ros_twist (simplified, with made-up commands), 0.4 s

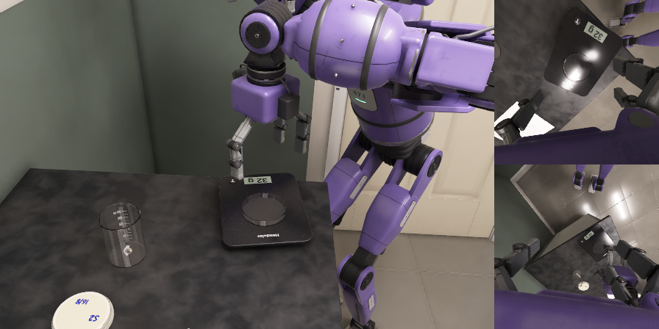R 410 -49 1318, 0 0 -100, 0 100 0, 128. L 535 127 1102, 0 0 -100, -100 -9 0, 128. Camera 1000 628 1568, -53 -63 -57, -76 65 0

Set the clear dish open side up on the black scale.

finished: true
